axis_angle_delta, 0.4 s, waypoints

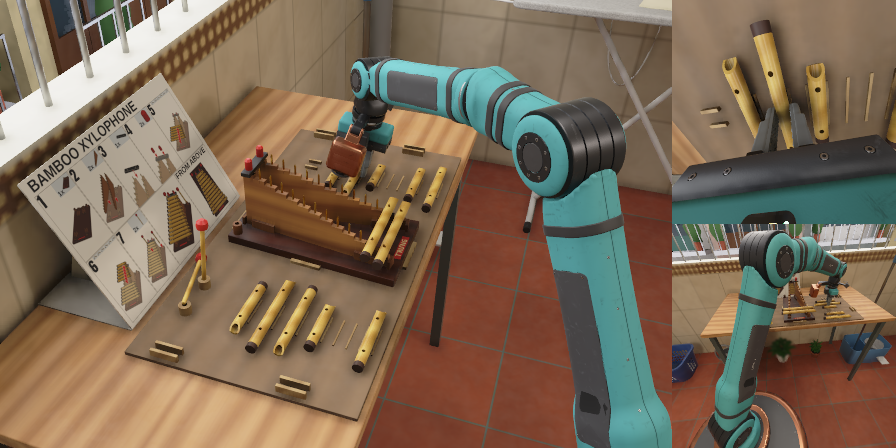R 554 -701 806, 14 -3 -99, -97 20 -14, 17. Camera 432 609 1646, 10 -79 -60, -99 -13 0

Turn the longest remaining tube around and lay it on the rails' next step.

position: -0.1 0.7 2.4; rotation: 0.08 0.97 -0.23 0.2; gripper: 0.0
